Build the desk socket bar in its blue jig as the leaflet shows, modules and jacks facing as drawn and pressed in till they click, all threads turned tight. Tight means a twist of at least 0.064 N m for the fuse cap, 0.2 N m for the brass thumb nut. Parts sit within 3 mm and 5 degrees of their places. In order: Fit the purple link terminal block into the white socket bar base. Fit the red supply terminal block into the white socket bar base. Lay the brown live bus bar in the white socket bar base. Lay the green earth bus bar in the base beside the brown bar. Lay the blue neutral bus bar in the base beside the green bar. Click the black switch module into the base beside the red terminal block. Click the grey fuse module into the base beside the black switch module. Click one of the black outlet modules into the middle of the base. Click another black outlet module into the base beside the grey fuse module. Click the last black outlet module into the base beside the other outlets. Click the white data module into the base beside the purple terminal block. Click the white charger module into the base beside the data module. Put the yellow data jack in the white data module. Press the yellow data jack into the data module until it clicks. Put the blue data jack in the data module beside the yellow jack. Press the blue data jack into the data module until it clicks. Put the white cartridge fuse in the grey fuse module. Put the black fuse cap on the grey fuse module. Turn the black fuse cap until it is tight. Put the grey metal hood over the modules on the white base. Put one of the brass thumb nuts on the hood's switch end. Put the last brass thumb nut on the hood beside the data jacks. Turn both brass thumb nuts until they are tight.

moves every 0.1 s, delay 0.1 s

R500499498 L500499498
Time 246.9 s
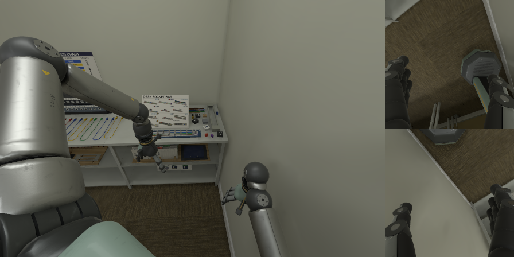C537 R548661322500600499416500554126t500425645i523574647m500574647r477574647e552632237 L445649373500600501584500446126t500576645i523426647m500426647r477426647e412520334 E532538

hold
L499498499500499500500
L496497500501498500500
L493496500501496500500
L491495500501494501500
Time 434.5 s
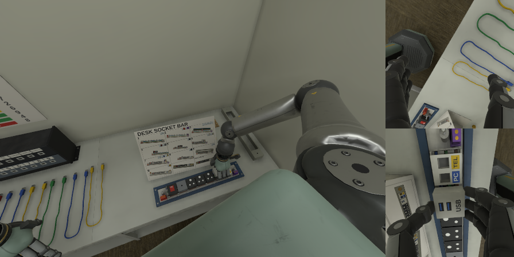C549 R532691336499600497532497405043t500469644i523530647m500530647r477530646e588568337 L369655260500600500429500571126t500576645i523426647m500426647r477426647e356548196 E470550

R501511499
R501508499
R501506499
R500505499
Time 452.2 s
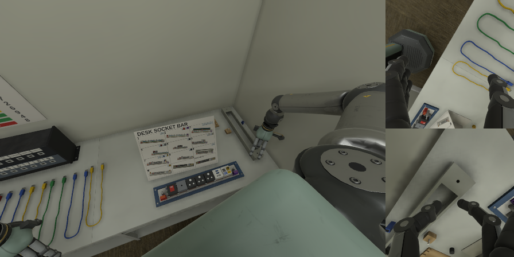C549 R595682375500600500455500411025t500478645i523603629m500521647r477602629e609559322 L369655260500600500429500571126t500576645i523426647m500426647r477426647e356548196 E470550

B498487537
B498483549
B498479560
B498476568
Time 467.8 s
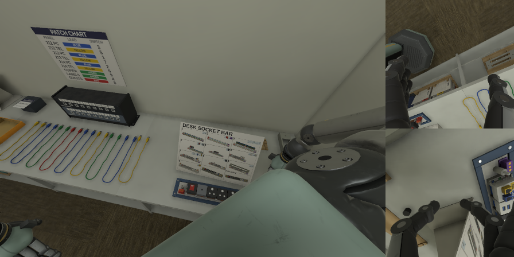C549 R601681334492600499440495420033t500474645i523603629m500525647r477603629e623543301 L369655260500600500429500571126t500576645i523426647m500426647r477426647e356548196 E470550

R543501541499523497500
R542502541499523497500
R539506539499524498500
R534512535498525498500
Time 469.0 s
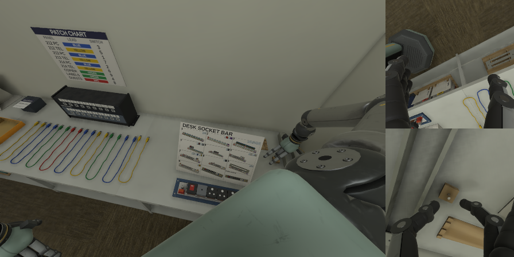C549 R626689359497600499407497463033t500474645i523603629m500525647r477603629e617559312 L369655260500600500429500571126t500576645i523426647m500426647r477426647e356548196 E470550

R499499500
hold
R499499499
hold
hold
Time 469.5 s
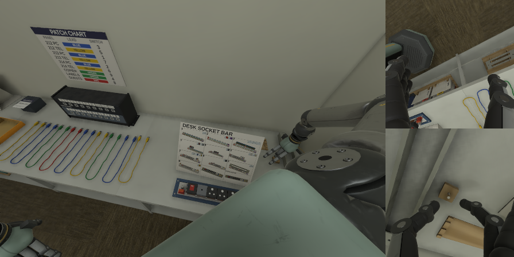C549 R626689360497600499407497463033t500474645i523603629m500525647r477603629e617559312 L369655260500600500429500571126t500576645i523426647m500426647r477426647e356548196 E470550

hold
R499505500t500504500m500496500
R499510501t500505500m500494500
R500513500t500505500
R500512500t500505500m500494500
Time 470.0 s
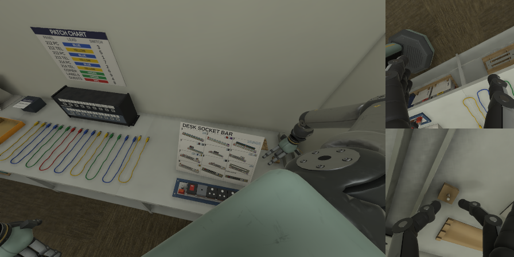C549 R626694360497600498407496463024t500478645i523603629m500520647r477603629e615562314 L369655260500600500429500571126t500576645i523426647m500426647r477426647e356548196 E470550

R500511499t500505500m500494500
R499510499t500505500m500494500
R500506499t500505500m500494500
Rt500505500m500494500
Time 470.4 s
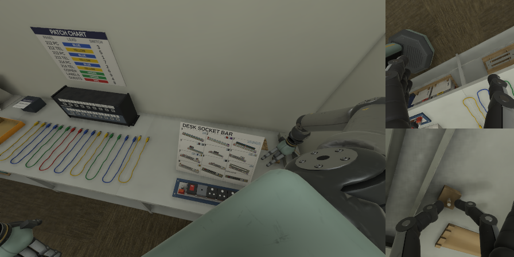C549 R625698360497600499407496463014t500482645i523603629m500514647r477603629e613566315 L369655260500600500429500571126t500576645i523426647m500426647r477426647e356548196 E470550

Rt500505500m500494500
Rt500505500m500494500
Rt500505500m500494499
Rt500505500
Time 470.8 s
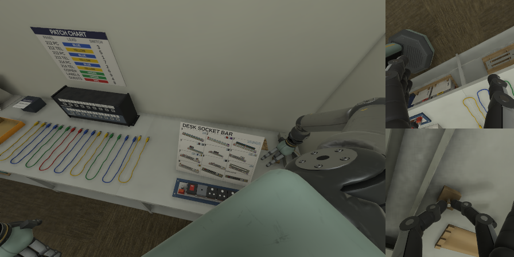C549 R626698360497600499407497463003t500487645i523603629m500508647r477603629e613566315 L369655260500600500429500571126t500576645i523426647m500426647r477426647e356548196 E470550

Rt500502499i500499501m500495498r500499501
Rt500505497i500497503m500490495r500496503
Rt500506496i500494505m500487493r500494505
Rt500507497i500493506m500488494r500494505
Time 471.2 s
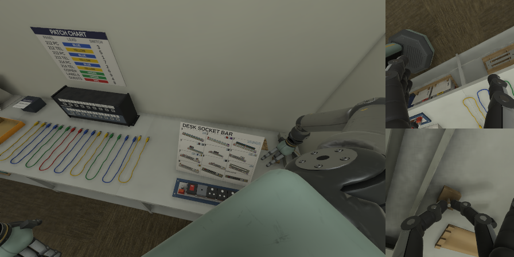C549 R626697360497600499407497463001t500488645i523600631m500507646r477599632e613566315 L369655260500600500429500571126t500576645i523426647m500426647r477426647e356548196 E470550

Ri500493506m500488495r500494505
Rt500508497i500494505r500494505
R500497498i500493505r500493505
R500488498r500493505
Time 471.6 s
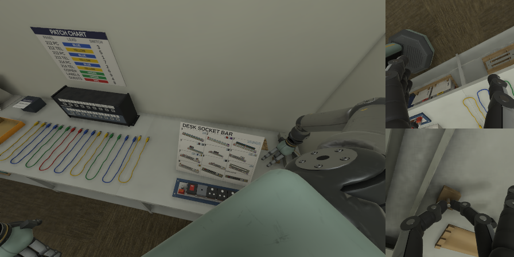C549 R626697360497600499407497463001t500488644i523591639m500507647r477592638e614565315 L369655260500600500429500571126t500576645i523426647m500426647r477426647e356548196 E470550

R499476497
R494467487r500495503
R488464475500501501500
R483464462
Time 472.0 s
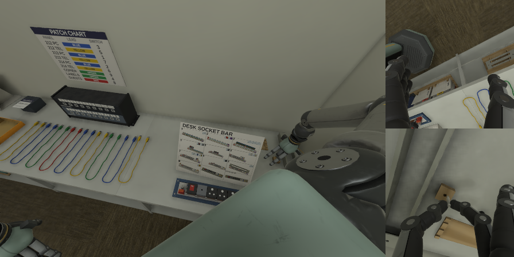C549 R622683353496600499407496464001t500488644i523586642m500507647r477586642e619553308 L369655260500600500429500571126t500576645i523426647m500426647r477426647e356548196 E470550

R478466454r500498501e517461468
R472469452e513467469
R465473454499499501500i500502498r500498501
R457480460499499501500
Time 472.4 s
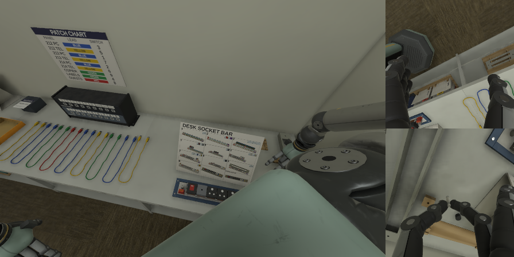C549 R611672336496600499407496463001t500488644i523586642m500507647r477584642e625538296 L369655260500600500429500571126t500576645i523426647m500426647r477426647e356548197 E470550

R449487468r500498501
R443495477499500501500
R440501483
R439505487r500498501
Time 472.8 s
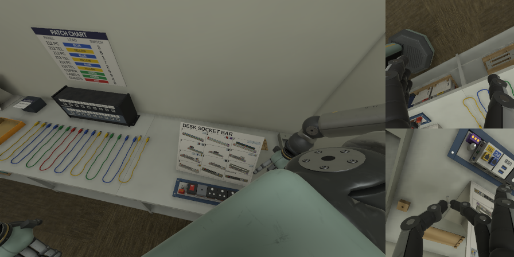C549 R587669326496600498407495463001t500488644i523584643m500507647r477583643e625538297 L369655260500600500429500571126t500576645i523426647m500426647r477426647e356548197 E470550

R439506489
R438506490
R439506490
R438506490500500501500
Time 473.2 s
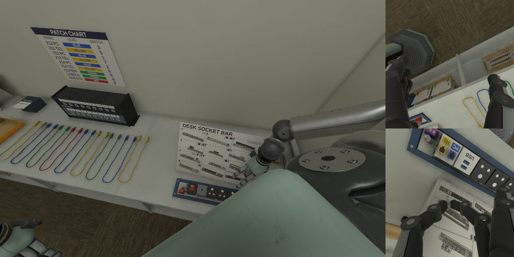C549 R560672321495600498407495463001t500488644i523584643m500507647r477581644e619552309 L369655260500600500429500571126t500576645i523426647m500426647r477426647e356548196 E470550

R439506490
R438506489
R439506490e454543537
R439507490
